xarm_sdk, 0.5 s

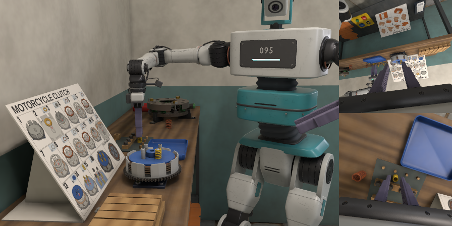R 364 -422 866, 0 0 -100, 74 67 0, 30. L 415 215 997, 33 -80 -50, 92 38 0, 40. Base. Camera 1229 463 1196, -75 -63 -20, -64 77 -2
right.set_servo_cartesian([364.0, -422.5, 866.3, -179.8, 0.1, 132.3])
right.set_gripper_position(201)
left.set_servo_cartesian([415.3, 215.4, 997.3, -180.0, 60.1, 112.4])
left.set_gripper_position(267)
base.move(0.0, 0.0, 0.0)

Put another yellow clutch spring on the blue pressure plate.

right.set_servo_cartesian([364.2, -422.6, 856.8, -179.7, -0.3, 132.2])
right.set_gripper_position(2)
left.set_servo_cartesian([415.2, 215.5, 997.3, -180.0, 60.1, 112.4])
